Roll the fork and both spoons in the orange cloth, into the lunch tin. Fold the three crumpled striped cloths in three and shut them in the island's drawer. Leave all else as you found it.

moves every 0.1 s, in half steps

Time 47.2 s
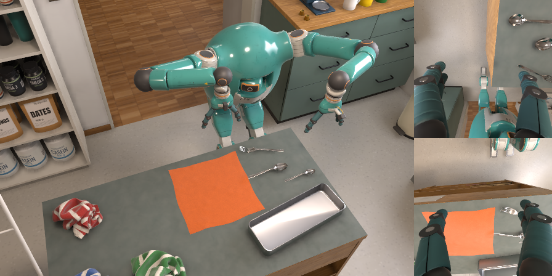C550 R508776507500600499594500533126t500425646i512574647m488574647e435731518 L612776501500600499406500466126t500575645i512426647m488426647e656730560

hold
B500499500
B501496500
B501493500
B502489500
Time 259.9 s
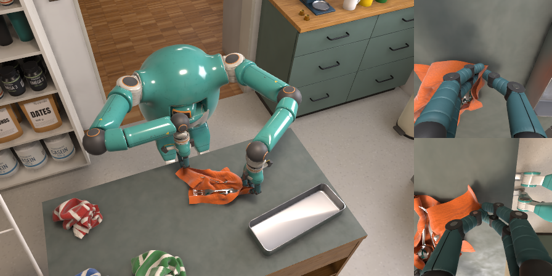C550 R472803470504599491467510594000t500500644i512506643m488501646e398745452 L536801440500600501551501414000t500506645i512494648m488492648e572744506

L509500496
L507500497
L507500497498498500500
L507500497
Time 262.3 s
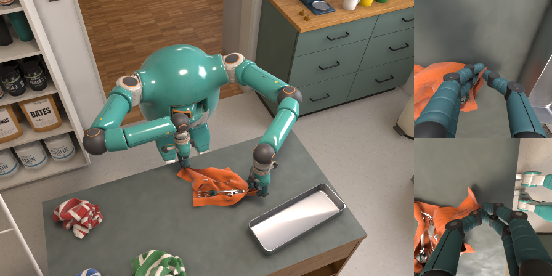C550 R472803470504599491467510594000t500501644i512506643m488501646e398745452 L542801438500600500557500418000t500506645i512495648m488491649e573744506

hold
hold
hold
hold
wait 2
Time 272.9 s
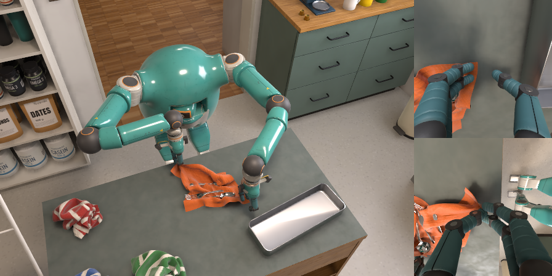C550 R465803474503599490467510594000t500500644i512506643m488500646e393745453 L533806429500600500537500407032t500525645i512476647m488476647e561748498

hold
hold
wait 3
L504488497
L506476497
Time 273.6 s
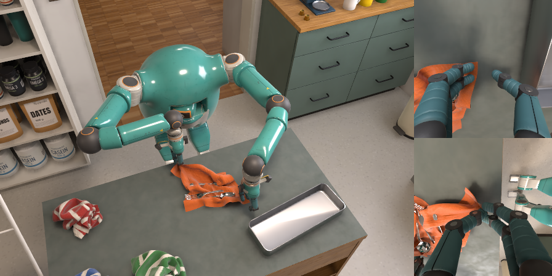C550 R465803474503599490467510594000t500500644i512506643m488500646e393745453 L533805428500600500537500407031t500524645i512477647m488477647e561747498

L506470499498502498500
L506468501
L506464511500502500500
L508460521
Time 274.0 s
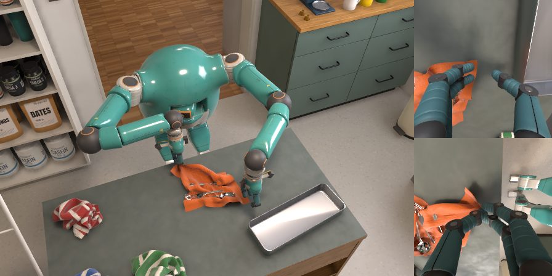C550 R465803474503599490467510594000t500500644i512506643m488500646e393745453 L535798429501600499536499407031t500524645i512477647m488477647e562744499

L515456536500502500500
L521454547500504500500
L526450558
L526450562502502502500
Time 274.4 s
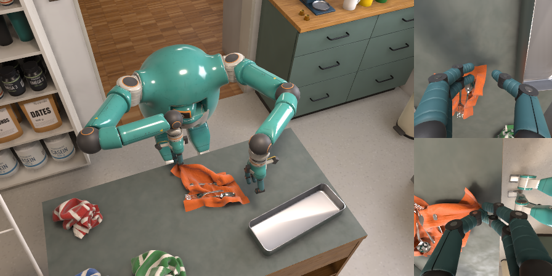C550 R465803474503599491467510594000t500500644i512506643m488500646e393745453 L539788439501600498534498406031t500524645i512477647m488477647e571738506

L516468540502502502500
L507490513
hold
hold
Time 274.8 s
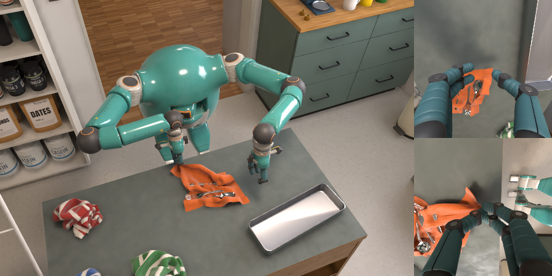C550 R465803474503599491467510594000t500500644i512506643m488500646e393745453 L541784444500600499533499406031t500524645i512477647m488477647e575736510

hold
hold
hold
hold
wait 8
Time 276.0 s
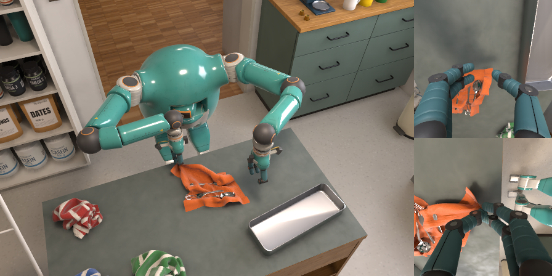C550 R465803474503599490467510594000t500500644i512506643m488500646e393745453 L541784444500600499533499406031t500524645i512477647m488477647e575736510

hold
hold
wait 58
L473502505500502500500t500504500i500496500m500495500
L447504510500506500500t500505500i500495500
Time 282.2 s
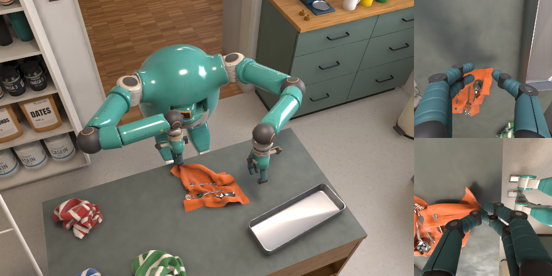C550 R465803474503599490467510594000t500500644i512506643m488500646e393745453 L539784444500600500533499406032t500525645i512476647m488476647e575736509

L436506515500508500500i500496500
L440508514502506500500
L441510513502506500500
L440512514500508500500
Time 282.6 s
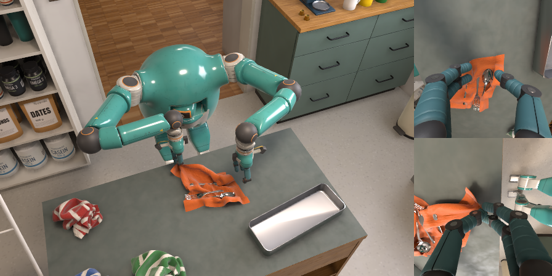C550 R465803474503599490467510594000t500500644i512506643m488500646e393745453 L525786447501600500528500404040t500529645i512472647m488472647e570736506

L442514515500508502500
L444516515500508502500
L444520515500508500500
L444522517500508500500
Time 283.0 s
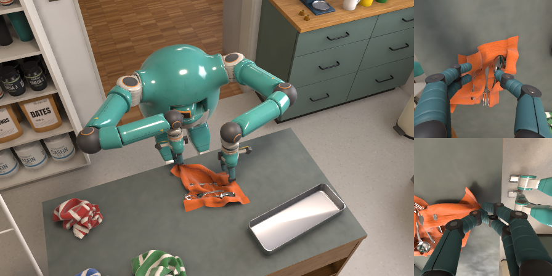C550 R465803474503599490467510594000t500500644i512506643m488500646e393745453 L513789450500600500522500402040t500529645i512472647m488472647e566737502

L444526517500510500500
L450524516500508500500
L469516510
L488506502500502500500
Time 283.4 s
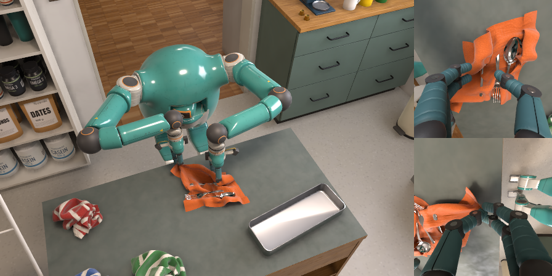C550 R465803474503599490467510594000t500500644i512506643m488500646e393745453 L502794453501600500517500401040t500529645i512472647m488472647e561739499

L500500500
hold
hold
hold
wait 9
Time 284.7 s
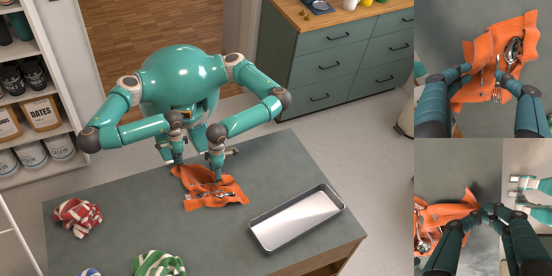C550 R465803474503599490467510594000t500500644i512506643m488500646e393745453 L502794453501600500516500401040t500529645i512472647m488472647e561739499

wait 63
Rt500519486i500490495m500486491
Rt500499496i500502500m500503498
Rt500483501i500510503m500516501
Rt500480502i500512504m500519502
Rt500480503i500512504m500521503
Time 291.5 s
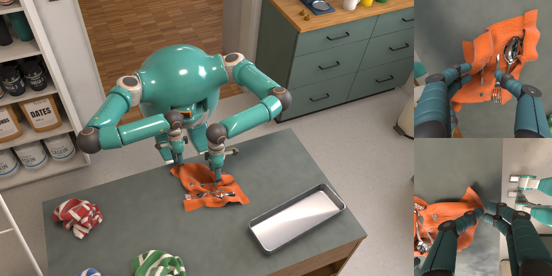C550 R465803474503599490467510594007t500488645i512513646m488510646e393745453 L502794453501600500516500401040t500529645i512472647m488472647e561739499

Rt500490501i500506501m500511501
Rt500498500i500501500m500503500
Rt500502500m500499500
Rm500498500
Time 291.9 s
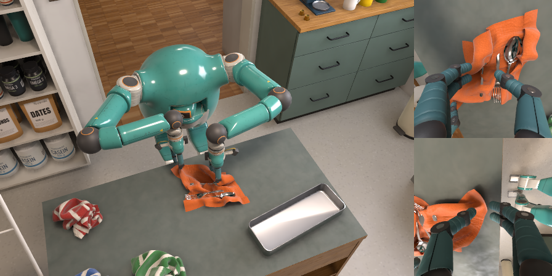C550 R465803474503599490467510594022t500480646i512518647m488519647e393745453 L502794453501600500516500401040t500529645i512472647m488472647e561739499

hold
hold
hold
R498480502502500500500 L508502509500496502500t500493500i500508500m500508500e509492506
R494462503504500501500 L513502516500490502500t500489500i500512500m500512500e519490513
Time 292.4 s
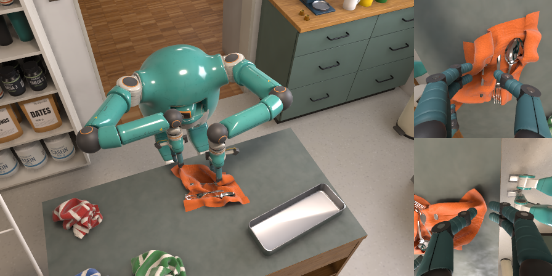C550 R465800474504600491467509594020t500481646i512518647m488518647e392744454 L504794455500600500519500402034t500526645i512475647m488475647e562739500

R496462501504500501500 L516502521500488500500t500491500i500507500m500508500e518498511
R498474492504500501500 L514504522500490500500t500492498i500507498m500506498e521500512
R503484471505500503500 L514504522500492500500t500498500i500503500m500503500
R507490450505500503500 L516502521502494500500t500493498i500507498m500506498
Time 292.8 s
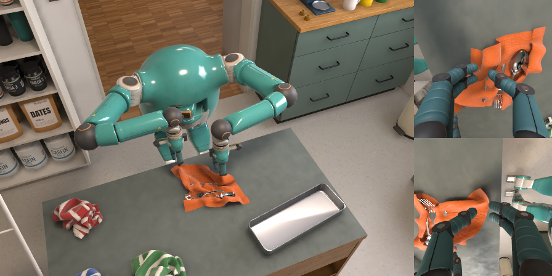C550 R465795470502600495466505594020t500481646i512518647m488518647e391741454 L507795459500600500526500403017t500518645i512483646m488483646e567738503

R513494428504500501500 L516504521502494500500t500483493i500514495m500514495
R518496413504500501500 L516504521500494500500t500498499i500503499m500502499
R522496402e519504494 L512504520500492500500t500492497i500507498m500507498
R526498401502500502500e527502493 L512504518500492500500t500510505i500492504m500493504
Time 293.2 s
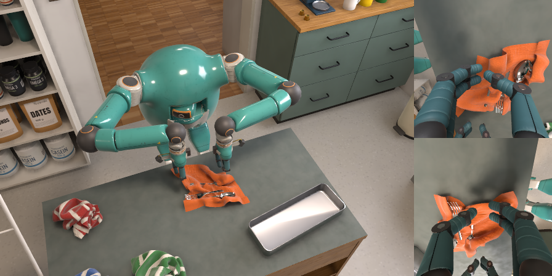C550 R469794451501600498466502594020t500481646i512518647m488518647e393743453 L510795464500600500531500405000t500508641i512492644m488491644e571738506

R525498410502500500500 L507504515500494500500i500493503m500494503
R523502420502500500500 L504506509
R523508428 L501510506502498500500
R526518436 L499516504
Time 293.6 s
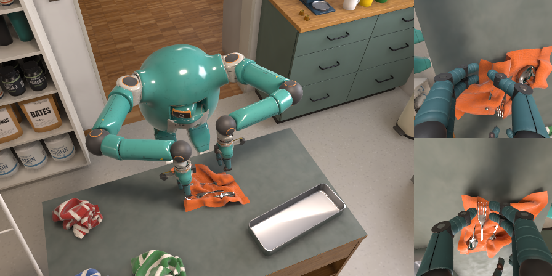C550 R474795434500600501466500594020t500481646i512518647m488518647e401745452 L511797466500600500533500406015t500517646i512484647m488485647e573738507

R525526442 L496520503
R521532451 L498522502
R514532469 L498522502
R506528487 L500522500
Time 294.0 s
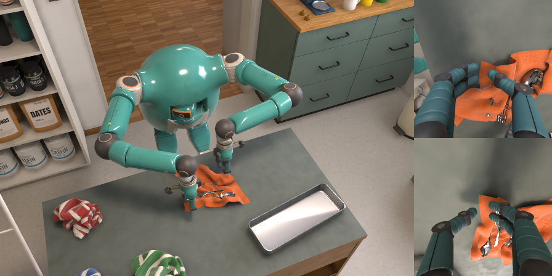C550 R478802425500600500466500594020t500481646i512518647m488518647e408750450 L510803466500600501533500406016t500517646i512484647m488484647e573741506

R501524496 L500522500
R502524500e498502500 L500522500
R500524500e498502500 L500522500
R500520500e502508498 L500522500
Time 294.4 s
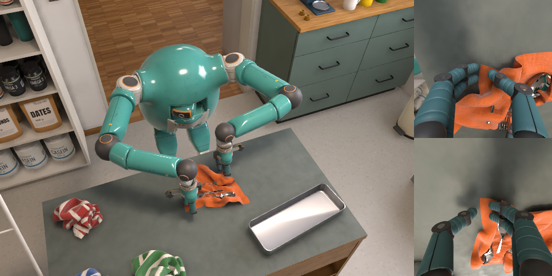C550 R478806425500600500466500594020t500481646i512518647m488518647e408751450 L510807466500600501533500406016t500517646i512484647m488484647e573743506

R500514502
L500504500
hold
hold
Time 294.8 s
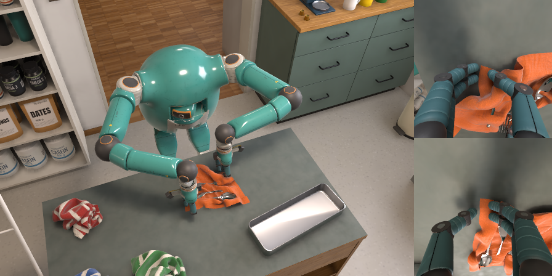C550 R478807425501600500466500594020t500481646i512518647m488517646e408752450 L510808466500600500533500406016t500517646i512484647m488484647e573744506

L500500500
hold
Rm500501501
L500502500
L500504500
Rm500502501 L500506500
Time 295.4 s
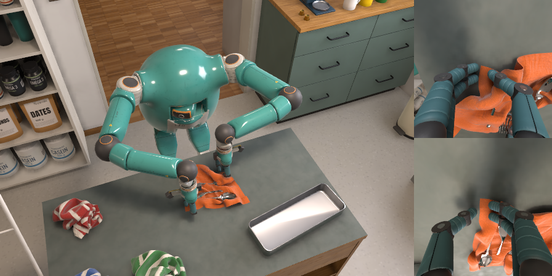C550 R478807425501600500466500594020t500481646i512518647m488517646e408752450 L510808466500600500533500406016t500517646i512484647m488484647e573744506

hold
R500504498
L500504500500500502500
hold
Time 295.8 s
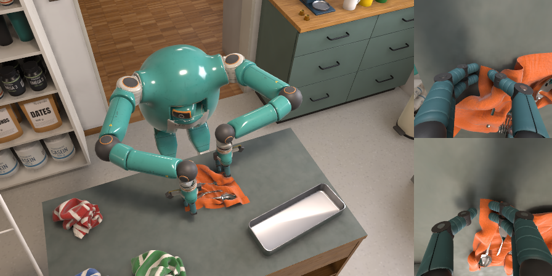C550 R478807425501600500466500594020t500481646i512518647m488517646e408752450 L510808466500600500533500406016t500517645i512484647m488484647e573745506

R500502500
Rm500503501
hold
hold
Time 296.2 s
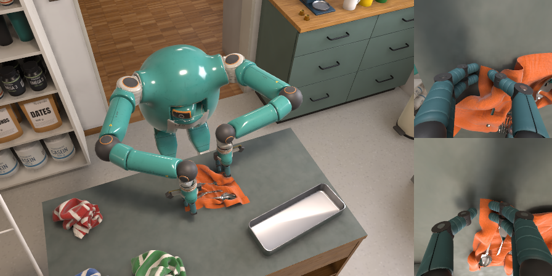C550 R478807425501600500466500594020t500481646i512518647m488518646e408752450 L510808466500600500533500406016t500517645i512484647m488484647e573745506

hold
hold
Rt500506500i500495500m500496501 Lt500495500i500505500m500505500
Rm500496500
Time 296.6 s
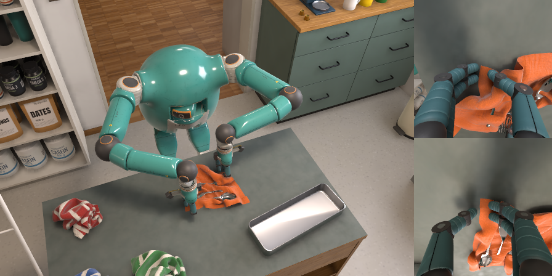C550 R478807425501600500466500594018t500482646i512517647m488517647e408752450 L510808466500600500533500406015t500517646i512484647m488485647e573745506

Rt500506500i500495500m500495500 L500504500i500506500m500505500
Rt500506500i500495500m500495500 Lt500494500i500506500m500505500
Rt500506500i500495500m500495500 Lt500494500i500506500m500505500
Rt500506500i500495500m500494500 L498504502t500493500i500506500m500505500
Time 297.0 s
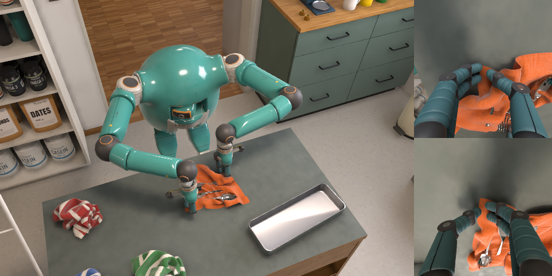C550 R478807425501600500466500594005t500490646i512511647m488513647e408752450 L510808466500600499533500406006t500514647i512491647m488491647e573744506

Rt500506500i500494500m500494500 L499504504502500500500t500492499i500506500m500505500
R500502498t500506500i500494500m500493500 Lt500491499i500506500m500506500
Rt500506500i500494500m500493499 Lt500492499i500506500m500506500
Ri500494500m500492499 Lt500491499i500505499
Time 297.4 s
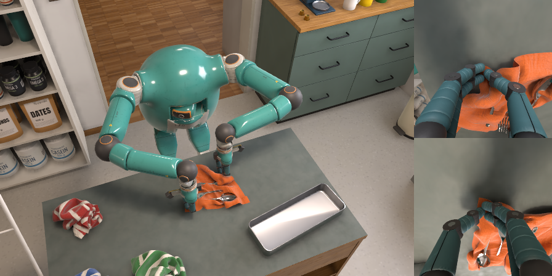C550 R478807425501600500466500594000t500496646i512506647m488509648e408752450 L510808466500600499534499406000t500510648i512496648m488496647e573744506

Rm500492499 L500506502t500489495i500509496m500506497
Rt500502499i500497499m500495499 L500506502t500477487i500518490m500515492
Rt500513493i500488494m500490495 Lt500469479i500524485m500522486
Rt500524485i500479489m500481490 L500502500t500470479i500523485m500523486
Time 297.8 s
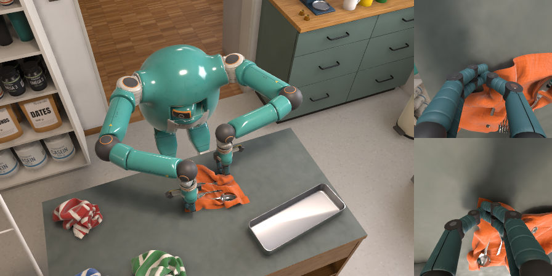C550 R478807425500600500466500594000t500497646i512504648m488505647e408752450 L510808466500600500533500406000t500501644i512501646m488503644e573745506

Rt500531478i500473484m500475485 Lt500473481m500520488
Rt500529479 L500502500t500476483i500520488m500518489
Ri500477485m500478486
Rt500522483i500482488m500482488 L500504500
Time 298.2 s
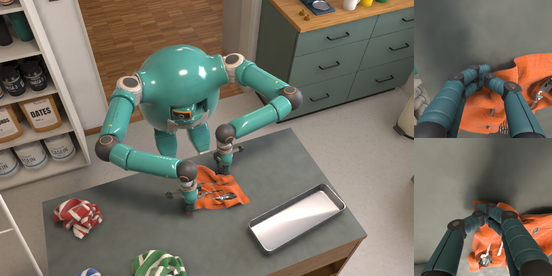C550 R478808425500600500466500594000t500508640i512493642m488496642e408752450 L510809466500600500533500406000t500498643i512504644m488505643e573745506

Rt500518486i500486491m500485491 L500504500
R500502500 L500504500
R500504500
R500504500t500516488
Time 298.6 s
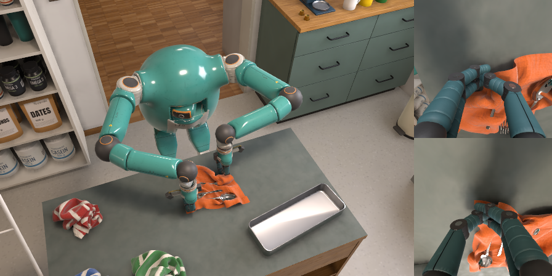C550 R478808425500600500466500594000t500510639i512493642m488496643e408752450 L510809466500600500533500406000t500498642i512505644m488506643e573745506

R500504500t500515489 L500504500
R500504500
R500504500
R500504500
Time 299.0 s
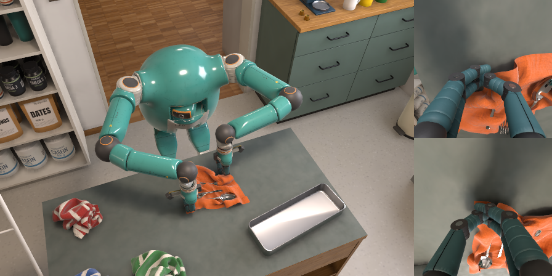C550 R478809425500600500466500594000t500510639i512493642m488496643e407752450 L510809466500600500533500406000t500497642i512506644m488506643e573745506

Li500517489
R500504500
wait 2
Rt500515488
Lt500479485
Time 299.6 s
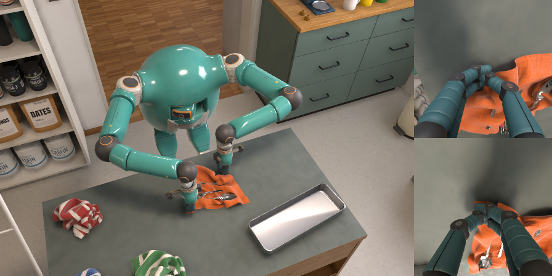C550 R478809425501600500466501594000t500511639i512493642m488496642e407753450 L510809466500600500533500406000t500493640i512507643m488507642e573745506

Lt500482487
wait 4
R502500498 L502500498
R502484498502504502500t500511491i500491494m500490494 L502482500500502500500t500486490i500511492m500511493
R500466498502508502500t500495499i500507500m500506500 L502464500500506500500t500504499i500494499m500494500
